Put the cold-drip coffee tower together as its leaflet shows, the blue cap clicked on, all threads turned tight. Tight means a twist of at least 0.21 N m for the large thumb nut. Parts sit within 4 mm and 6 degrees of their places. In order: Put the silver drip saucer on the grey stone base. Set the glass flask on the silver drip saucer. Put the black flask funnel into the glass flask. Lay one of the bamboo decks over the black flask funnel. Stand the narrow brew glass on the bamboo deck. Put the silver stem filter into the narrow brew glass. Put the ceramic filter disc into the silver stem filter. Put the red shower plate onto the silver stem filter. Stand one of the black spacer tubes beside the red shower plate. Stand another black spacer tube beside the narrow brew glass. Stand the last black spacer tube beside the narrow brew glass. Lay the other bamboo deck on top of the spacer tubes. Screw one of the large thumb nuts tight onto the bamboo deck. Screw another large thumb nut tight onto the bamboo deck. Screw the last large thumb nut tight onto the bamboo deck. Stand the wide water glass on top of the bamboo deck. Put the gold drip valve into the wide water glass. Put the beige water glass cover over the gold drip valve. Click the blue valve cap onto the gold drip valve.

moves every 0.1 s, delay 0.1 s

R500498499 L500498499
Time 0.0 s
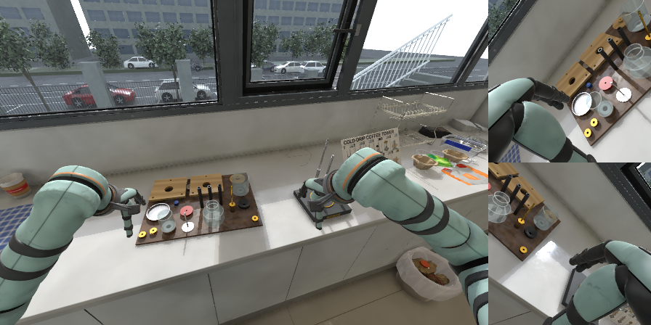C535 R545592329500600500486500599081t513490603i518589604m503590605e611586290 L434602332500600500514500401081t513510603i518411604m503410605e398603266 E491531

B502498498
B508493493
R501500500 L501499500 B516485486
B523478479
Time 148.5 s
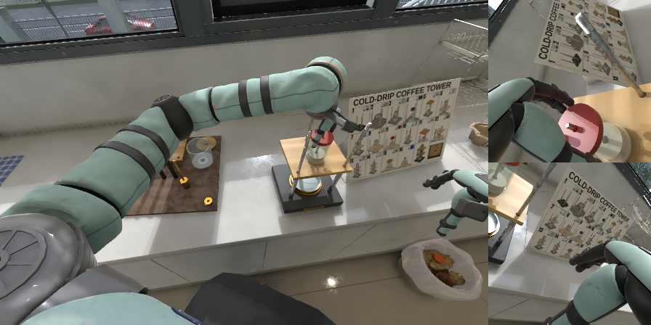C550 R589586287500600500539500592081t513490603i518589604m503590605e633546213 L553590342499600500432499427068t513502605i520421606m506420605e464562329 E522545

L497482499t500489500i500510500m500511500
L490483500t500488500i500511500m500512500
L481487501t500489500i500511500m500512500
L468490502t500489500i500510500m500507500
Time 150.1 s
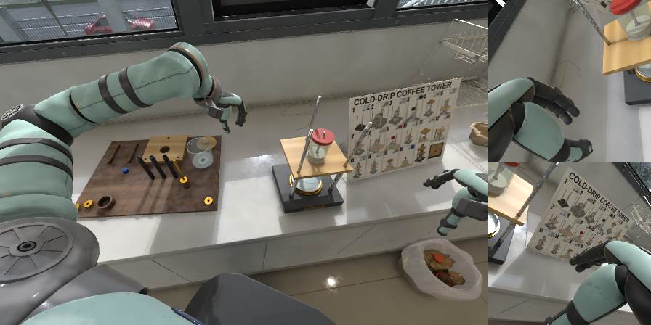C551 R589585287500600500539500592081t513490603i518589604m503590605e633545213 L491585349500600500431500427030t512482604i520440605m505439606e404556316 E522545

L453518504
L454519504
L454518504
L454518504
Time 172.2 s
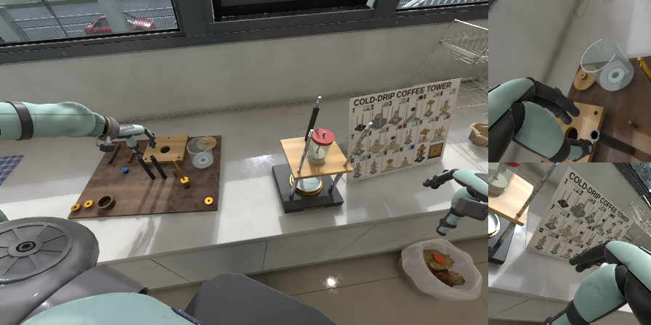C550 R589586288500600500539500592081t513490603i518589604m503590605e634546213 L420611357500600500445500416030t513482605i520440606m505439606e383527281 E522545

hold
hold
hold
L500505500
L500511500
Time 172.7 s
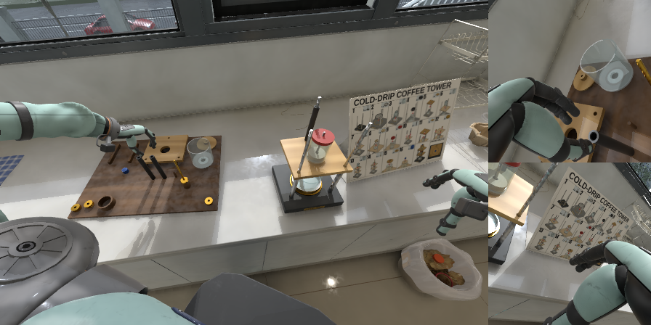C550 R589586288500600500539500592081t513490603i518589604m503590605e634546213 L421610356500600500445500416030t513482605i520440606m505439606e383527281 E522545

L500514500
L500515500
L500514499
L500511499
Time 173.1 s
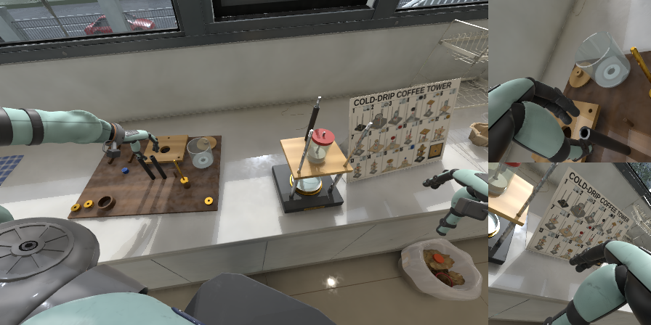C550 R589586288500600500539500592081t513490603i518589604m503590605e634546213 L421617357500600500445500416030t513482605i520440606m505439606e384530284 E522545

L500509499
L500507499
L500503499
hold
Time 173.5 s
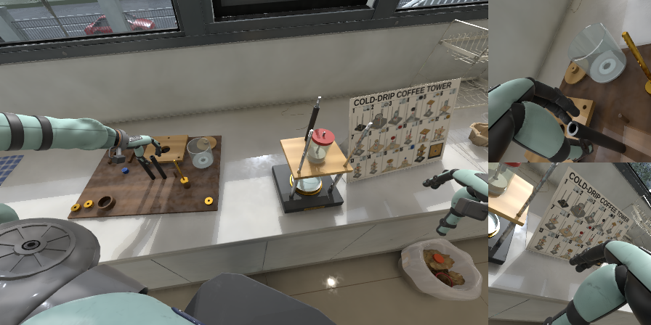C550 R589586287500600500539500592081t513490603i518589604m503590605e634546213 L421622357500600500445500416030t513482605i520440606m505439606e384532287 E522545

hold
Lt500495500i500504500m500504500
Lt500493500i500506500m500506500
Li500506500m500506500
Lt500494500i500506500m500506500
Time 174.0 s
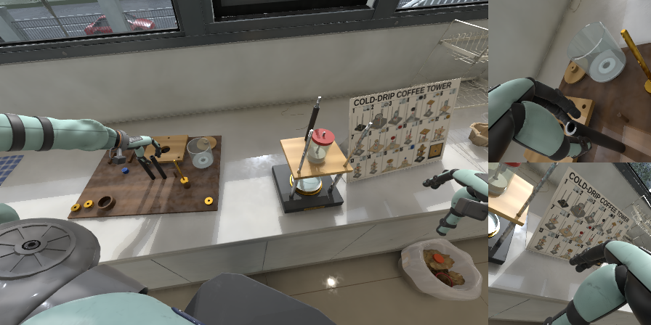C550 R589586287500600500539500592081t513490603i518589604m503590605e634546213 L421622357500600500445500416021t513477605i520444606m505443606e384532287 E522545

Lt500494500i500506500m500506500
Lt500494500i500506500m500506500
Lt500494499i500506499m500506499
Lt500498499i500504499m500502499
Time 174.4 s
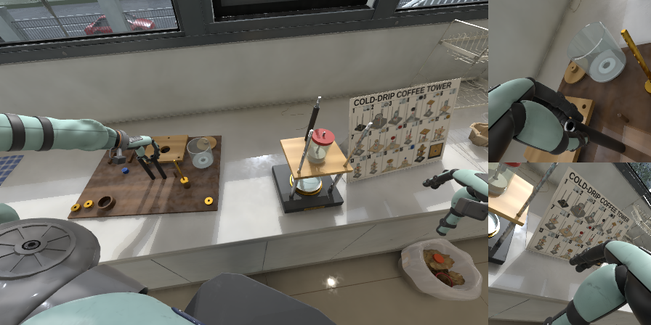C550 R589586287500600500539500592081t513490603i518589604m503590605e634546213 L421622357500600500445500416010t513472605i520450606m505449606e384532287 E522545

Lt500492498m500503498
L500499499t501487496i499504498m500505497
Lt502484495i498506498m500507497
hold
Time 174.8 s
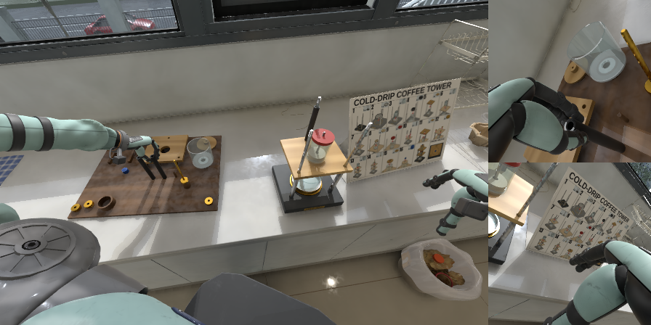C550 R589586287500600500539500592081t513490603i518589604m503590605e634546213 L421622357500600500445500416008t512471605i521451605m505450605e384532287 E522545

Li498507498m500507497
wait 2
L500490499
L500480499
L500475499
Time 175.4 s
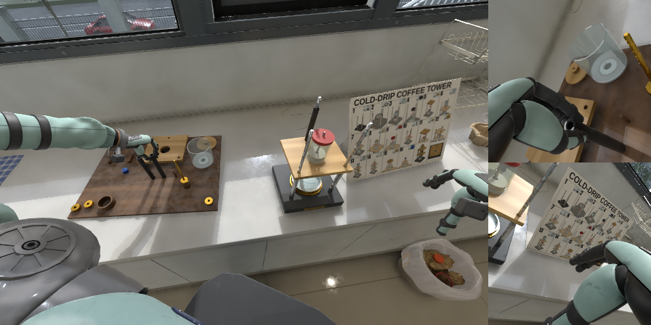C551 R589586287500600500539500592081t513490603i518589604m503590605e634546213 L421620357500600500445500416008t513470605i520451606m505450605e384531286 E522545

L502472499
L511470499
L522468499500501500500
L533468500
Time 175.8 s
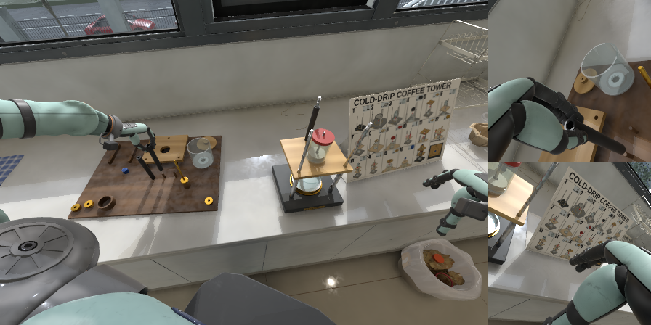C550 R589586288500600500539500592081t513490603i518589604m503590605e634546213 L424608357500600500445500417008t513470605i520451606m505450605e383527282 E522545

L541469500500501500500
L545470500500502500500
L546471500
L546471500500502499500
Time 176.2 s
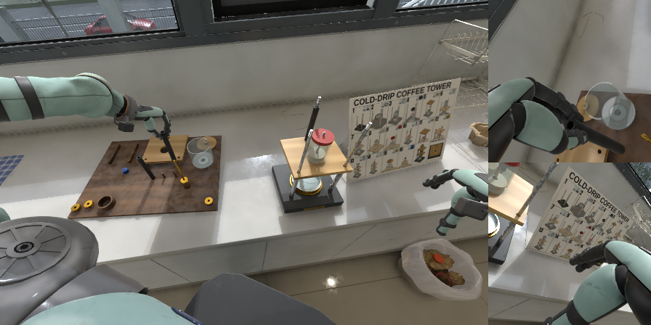C550 R589586288500600500539500592081t513490603i518589604m503590605e634546213 L442595357499600500443500418007t513470605i520451606m505450605e384527283 E522545

L545472500
L545472500500501499500
L545471500500502499500e517505530
L545471500e520503531
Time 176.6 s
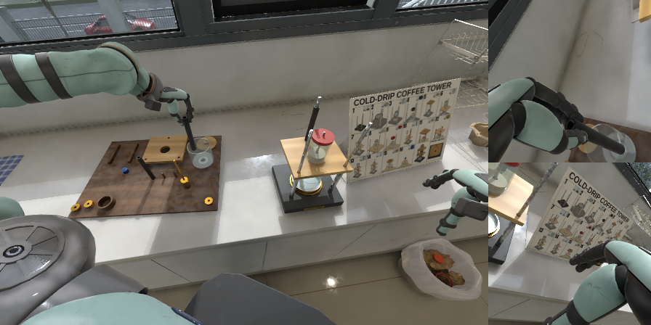C550 R589586287500600500539500592081t513490603i518589604m503590605e634546213 L462583357500600500442500419007t513470605i520451606m505450605e388531293 E522545

L545471499500502500500
L545472499500502500500
L545471500
L545471500501501500500
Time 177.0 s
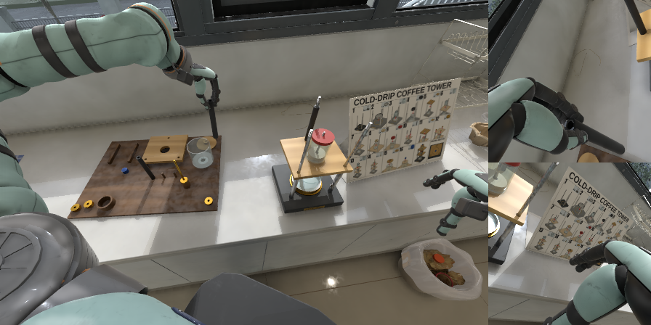C551 R589585287500600500539500592081t513490603i518589604m503590605e633546213 L482570357500600500439500420007t513470605i520451606m505450605e398532307 E522545

L545471500501502500500
L545472499
L545474496500502499500
L546476494
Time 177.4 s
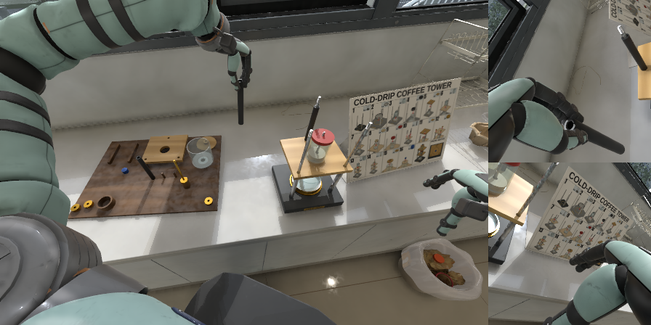C551 R589586287500600500539500592081t513490603i518589604m503590605e633546213 L502558357500600500438500422007t513470605i520451606m505450605e415529319 E522545

L547477492501501499500
L547479490501502500500
L547481488
L547483485501502499500
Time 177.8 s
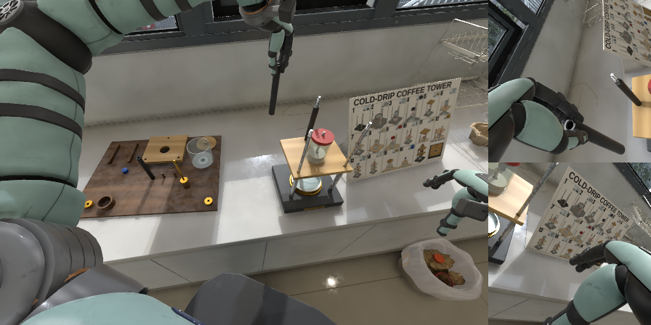C551 R589586287500600500539500592081t513490603i518589604m503590605e633546213 L523549353500600500436499423007t513470605i520451606m505450605e434524324 E522545

L547485483
L547487481500502499500
L546490479
L546492477501501499500
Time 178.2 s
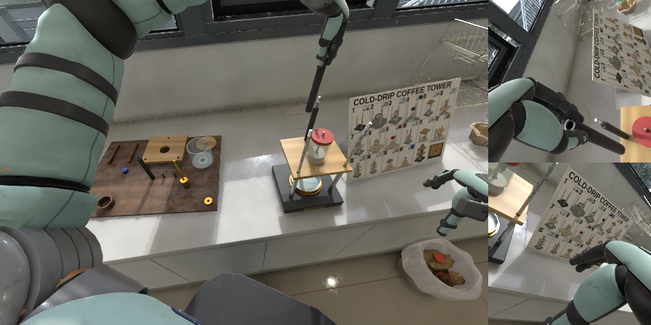C551 R589586287500600500539500592081t513490603i518589604m503590605e633546213 L545543346500600499434499425007t513470605i520451606m505450605e454519324 E522545

L545492476501502499500
L543493477
L539494479501502499500
L529495485
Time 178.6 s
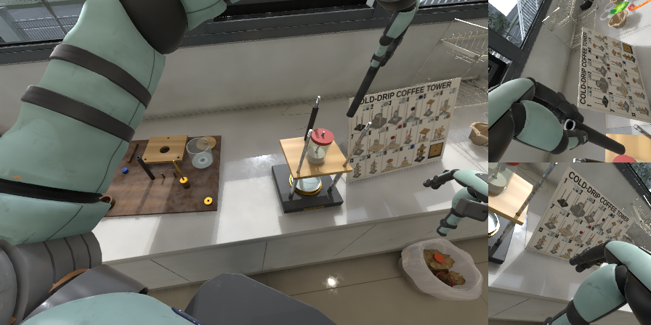C551 R588586287500600500539500592081t513490603i518589604m503590605e633546213 L565541335499600500432499426007t513470605i520451606m505450605e474515319 E522545

L517496490
L507498495
hold
hold
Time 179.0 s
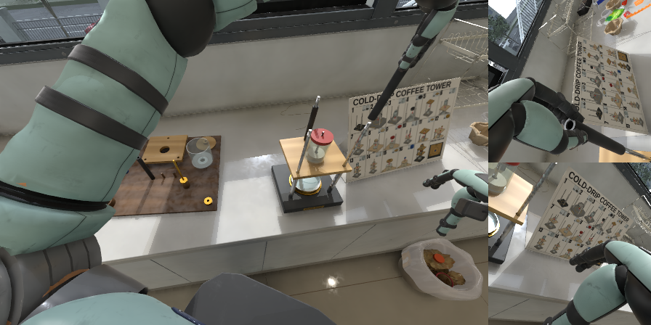C550 R588586287500600500539500592081t513490603i518589604m503590605e633546213 L572540332500600500431500427007t513470605i520451606m505450605e483515314 E522545

hold
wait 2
L497498500
L496498500
hold
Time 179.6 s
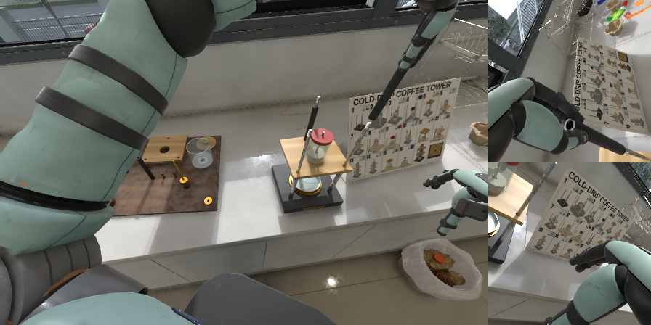C550 R588586287500600500539500592081t513490603i518589604m503590605e633546213 L572540332500600501431501427007t513470605i520451606m505450605e483515314 E522545

hold
Lt503486495i499508497m500506498
hold
L498498498500500499500
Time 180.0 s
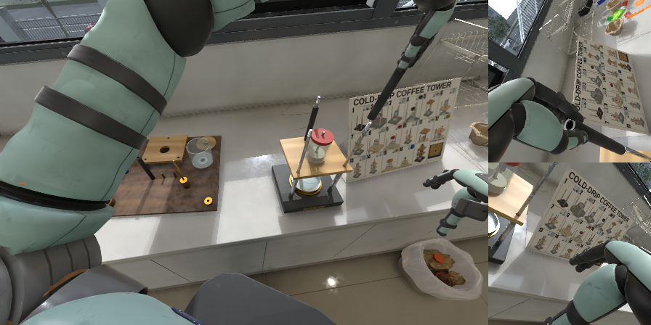C551 R588586287500600500539500592081t513490603i518589604m503590605e633546213 L572540332500600500431501427007t513470605i520451606m505450606e483515314 E522545

L497499497501500497500
L496499497501500496500
hold
hold
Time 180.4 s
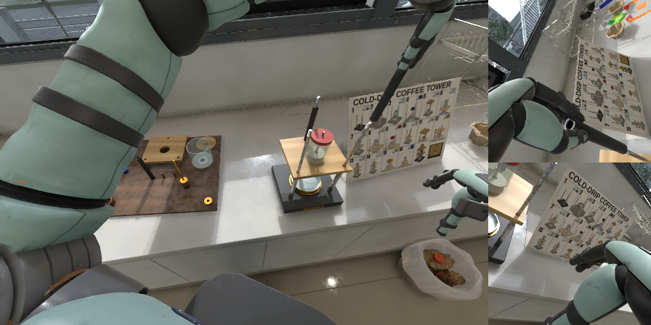C551 R588586287500600500539500592081t513490603i518589604m503590605e633546213 L571540331504600501432504427007t513470605i521451606m506450606e480515316 E522545

L499499499
hold
L499501499501500500500
L498504499503500501500
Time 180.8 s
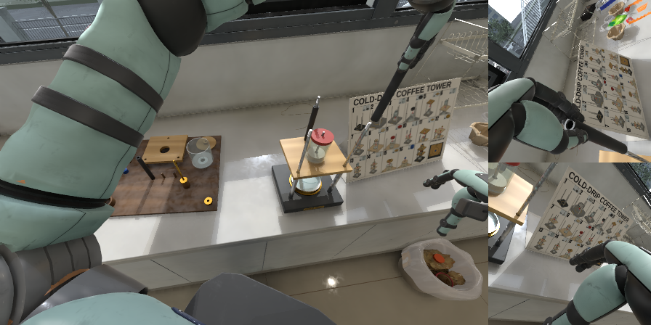C551 R588586287500600500539500592081t513490603i518589604m503590605e633546213 L571540331504600501432504427007t513470605i521451606m506450606e480515316 E522545

L498506499503500501500
L498506499502500500500
L498505499
L498504499
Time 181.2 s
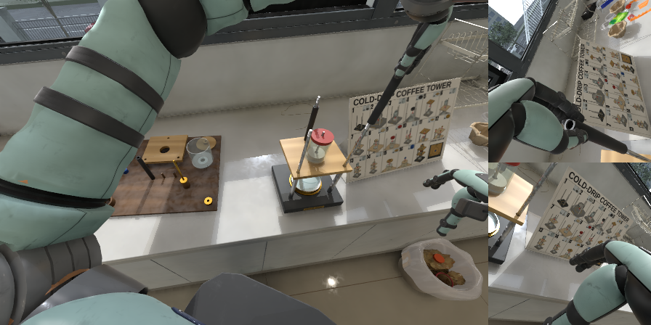C551 R588586287500600500539500592081t513490603i518589604m503590605e633546213 L571543331503600505431506427007t513470605i521451606m506450606e480516316 E522545

L499502499
hold
hold
hold
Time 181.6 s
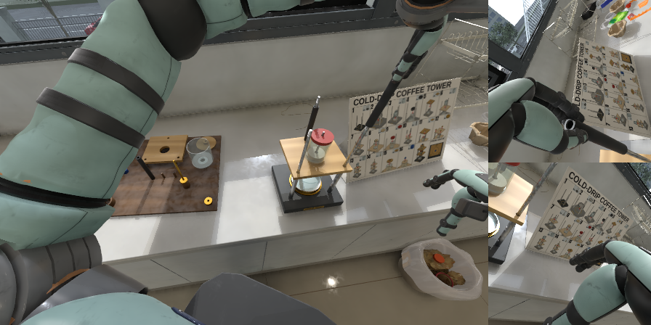C551 R588586287500600500539500592081t513490603i518589604m503590605e633546213 L571545331503600505432506427007t513470605i521451606m506450606e480517317 E522545

L497504499
L497510499
L497517499
L498522499t503487495m499507497
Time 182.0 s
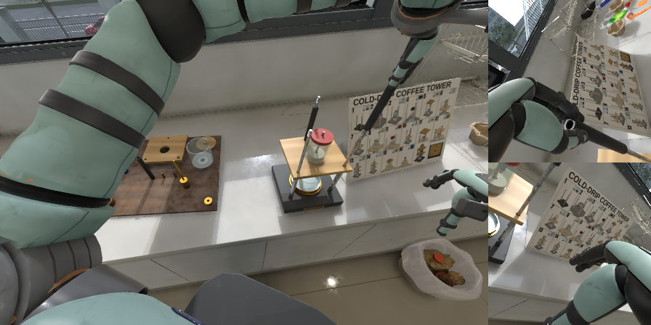C550 R588586287500600500539500592081t513490603i518589604m503590605e633546213 L571548331504600505431506427007t513470605i521451606m506450606e479518317 E522545

L498524499e498510505
L498525499e499511505
L498525499e499512505
L499525499
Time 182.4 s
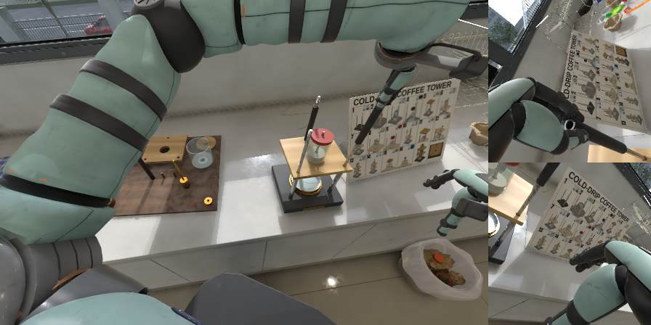C551 R588585287500600500539500592081t513490603i518589604m503590605e633545213 L571560331503600505431506427007t514470604i521451606m505450606e479522320 E522545

L499525499
L498525499
L498525499
L498524499
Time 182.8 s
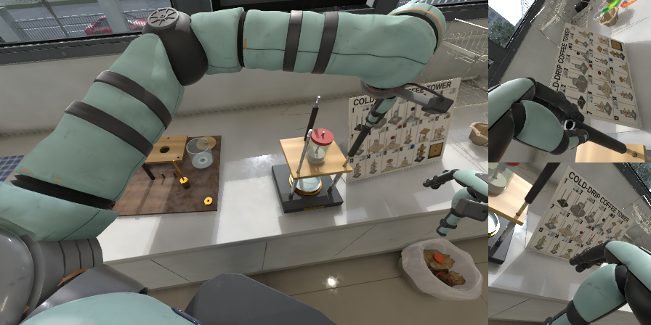C551 R588586287500600500539500592081t513490603i518589604m503590605e633546213 L571570331504600505431506427007t514470604i521451606m505450606e479528322 E522545

L499519499
L498514499
L498509499
L498506499
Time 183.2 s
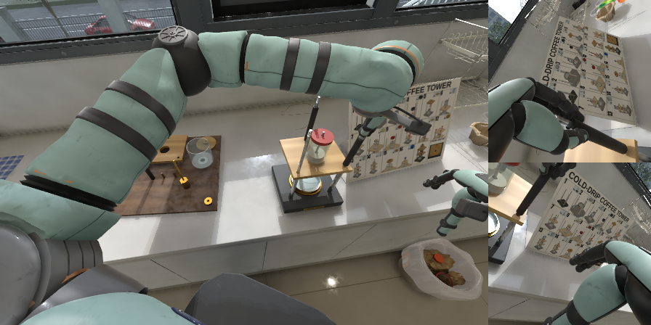C551 R588586287500600500539500592081t513490603i518589604m503590605e633546213 L571580331503600505431506427007t514470604i521451606m505450606e479533323 E522545

hold
L499500499
hold
L498498499
Lt501490497i498507497m500504498
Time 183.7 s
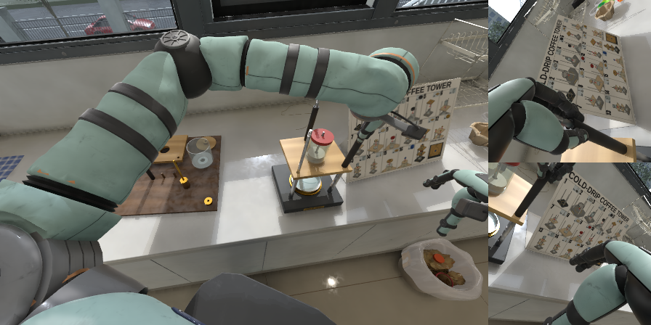C551 R588586287500600500539500592081t513490603i518589604m503590605e633546213 L571582331504600505431506427007t514470604i521451606m505450606e479534323 E522545

Lt500497499i499502499m500501499
Lt500501500i500499500m500499500
Lt500501500i500499500m500499500
Lt500502500i500498500m500499500
Lt500502500i500498500m500498500
Lt500506500i500494500m500495500
Lt500508500i499493500m500491500
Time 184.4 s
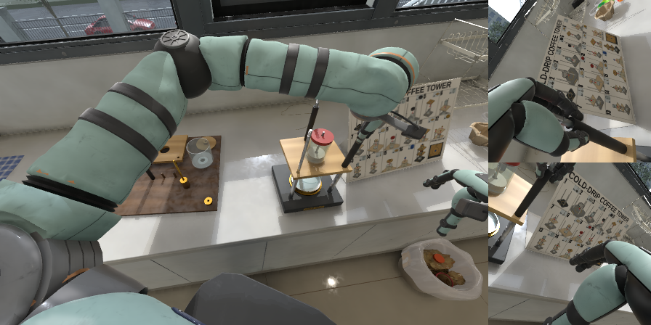C551 R588586287500600500539500592081t513490603i518589604m503590605e633546213 L571582331503600505431506427012t513472604i521448606m505448606e479534323 E522545

Lm500494500
hold
Lt499501500
Lm501501500
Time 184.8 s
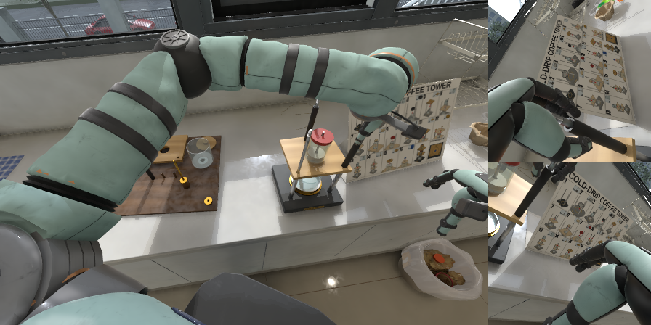C551 R588586287500600500539500592081t513490603i518589604m503590605e633546213 L571582331503600505431506427027t513480604i520441606m505441606e479534323 E522545

Li500501500
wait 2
L499489499t500502500i500498500m500498500
L499480499
L498475499t500502500
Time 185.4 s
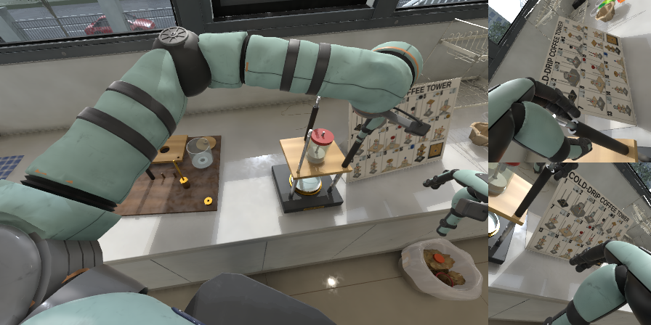C551 R588586287500600500539500592081t513490603i518589604m503590605e633546213 L571579331504600505431506427027t512480605i520441606m506441606e479533323 E522545

L497472500
L496472500
L492476500
L478484502
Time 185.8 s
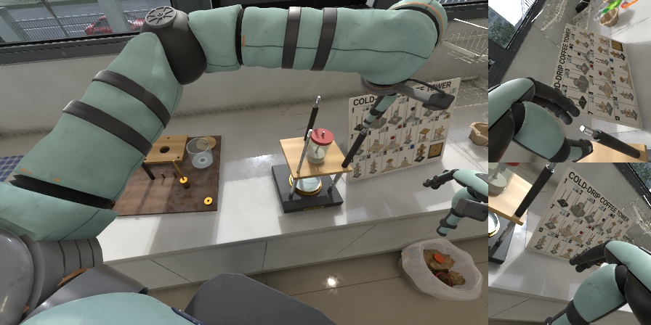C550 R588586287500600500539500592081t513490603i518589604m503590605e633546213 L570568331504600505431506427030t512482605i520440606m506440606e478527322 E522545

L464491504
L454497506499500500500
L449502507
L447505506
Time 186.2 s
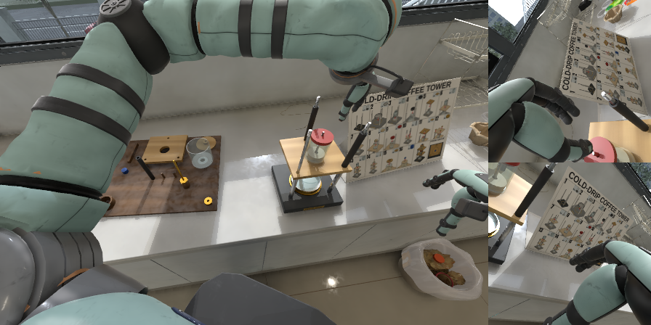C551 R588586287499600500539500592081t513490603i518589604m503590605e633546213 L554565334504600505431506427030t512482605i520439606m506440606e464525325 E522545

L447506506499500501500
L448505506
L448505506
L448506506499500502500
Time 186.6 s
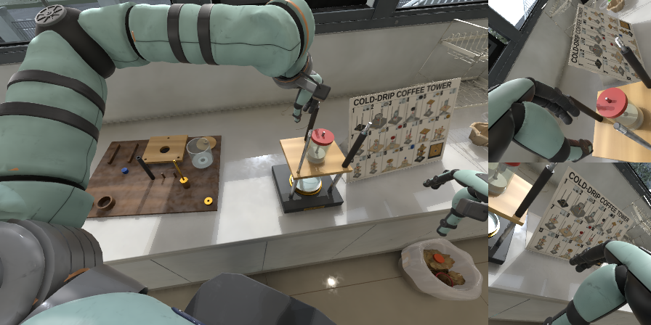C551 R589586287499600500539500592081t513490603i518589604m503590605e633546213 L532567337504600505431506427030t512482605i520439606m506440606e442526327 E522545

L447506506
L448505506498500501500
L448505506
L448506506
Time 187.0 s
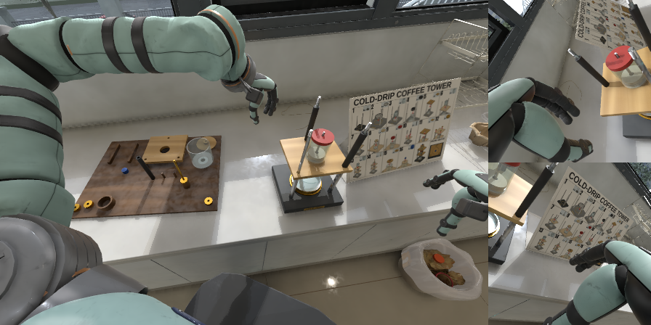C551 R589586287499600500539500592081t513490603i518589604m503590605e633546213 L510570340503600503431505428030t512482605i520439606m506440606e420529321 E522545

L448506506
L448507506
L449509506499500501500
L450510506
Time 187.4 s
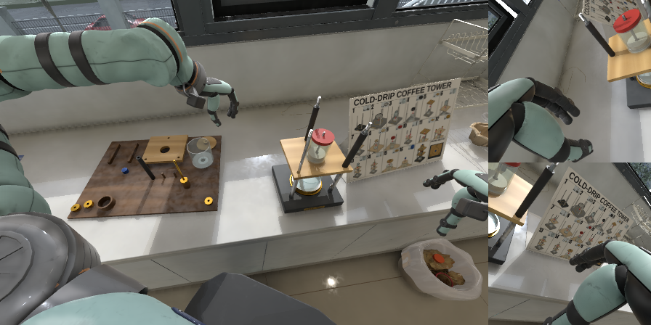C551 R589586287500600500539500592081t513490603i518589604m503590605e633546213 L487574344503600503431504428030t512482605i520439606m506440606e400530308 E522545

L451511507
L451514506499499501500
L452516506
L453517506
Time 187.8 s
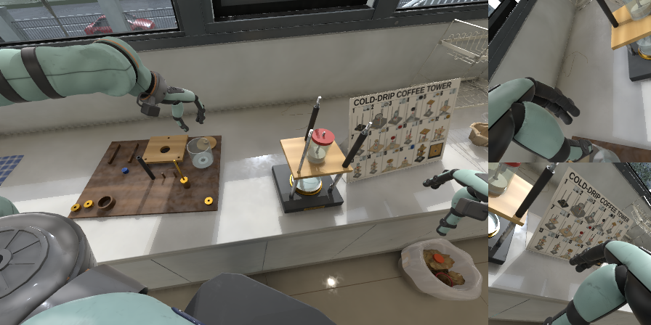C550 R589586287500600500539500592081t513490603i518589604m503590605e634546213 L465580348502600502432503427030t512482605i520439606m506440606e388528292 E522545

L453518505
L454520505500500501500
L455522506
L455524506499500501500
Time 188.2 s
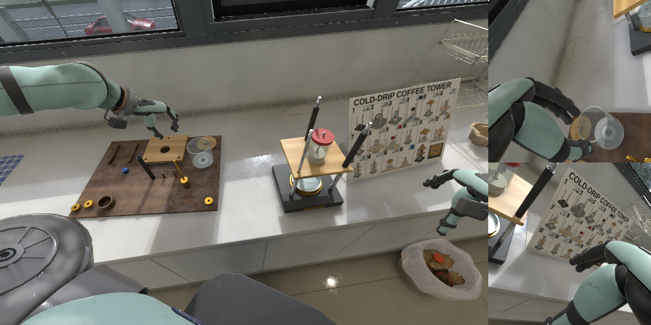C550 R589586288500600500539500592081t513490603i518589604m503590605e634546213 L445589351502600501432502427030t512482605i520439606m506440606e383526280 E522545

L455524505
L456525505
L457524505
L459523505500500502500
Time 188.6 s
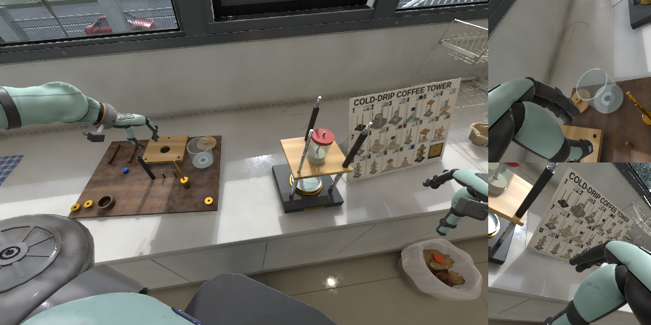C550 R589586288500600500539500592081t513490603i518589604m503590605e634546213 L425601354502600500432501427030t512482605i520439606m506440606e382526277 E522545

L462521504
L472516502
L483509501
L491503500
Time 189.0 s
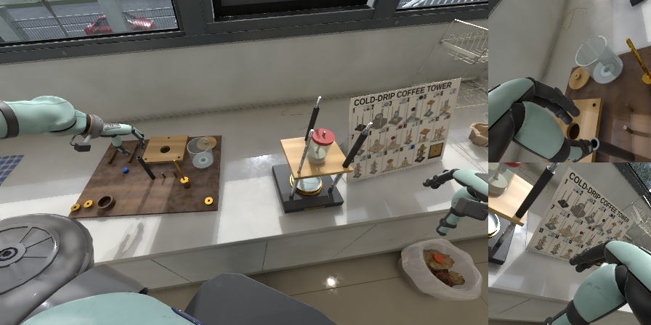C551 R589585287500600500539500592081t513490603i518589604m503590605e634546213 L411610356501600500432500427030t512482605i520439606m506440606e382528279 E522545

hold
hold
hold
hold
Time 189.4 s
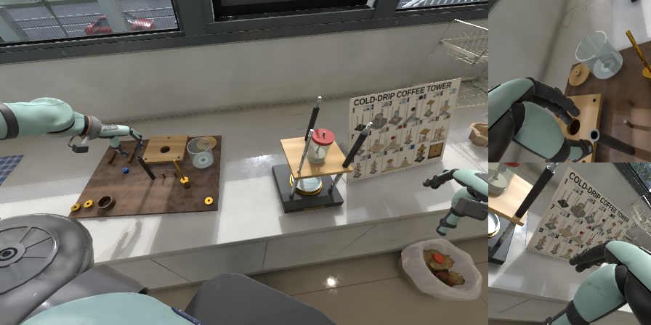C550 R589586287500600500539500592081t513490603i518589604m503590605e634546213 L409610356500600500432500427030t512482605i520439606m506440606e382528280 E522545

hold
L502499499
hold
L502498499
hold
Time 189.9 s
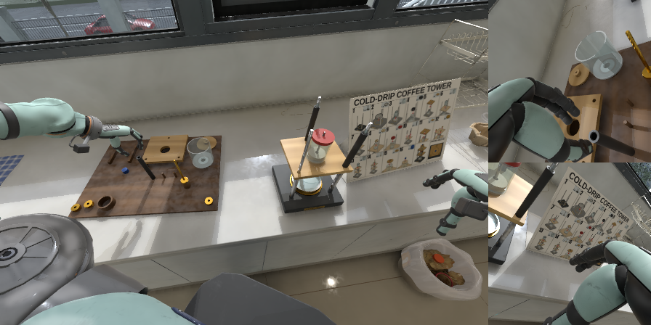C550 R589586287500600500539500592081t513490603i518589604m503590605e634546213 L409611356500600500432500427030t512482605i520439606m506440606e382528280 E522545

hold
L500504499
L499510499
L499514499
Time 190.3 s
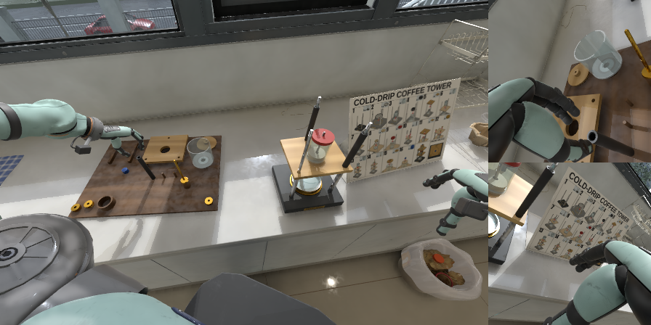C550 R589586288500600500539500592081t513490603i518589604m503590605e634546213 L410612356500600500432500427030t512482605i520439606m506440606e382529280 E522545

L500514500
L500513500
L500511499
L500510498
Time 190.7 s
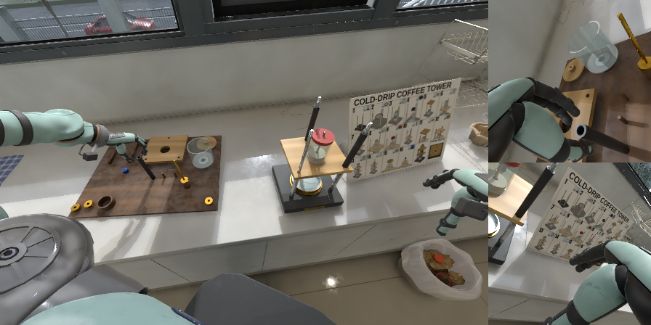C551 R589586287500600500539500592081t513490603i518589604m503590605e634546213 L409619357500600500432500427030t512482605i520439606m506440606e383531284 E522545

L500507498
L500503499
hold
hold
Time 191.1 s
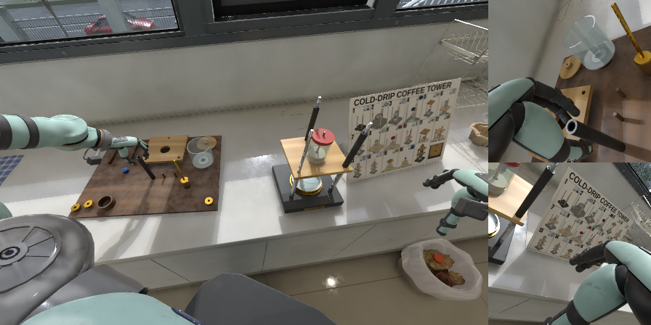C551 R589586287500600500539500592081t513490603i518589604m503590605e634546213 L409622357500600500432500427030t512482605i520439606m506440606e383532286 E522545

hold
L501498499
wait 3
Lt500494500i500506500m500506500
hold
Li500506500m500506500
Lt500495500i500507500m500506500
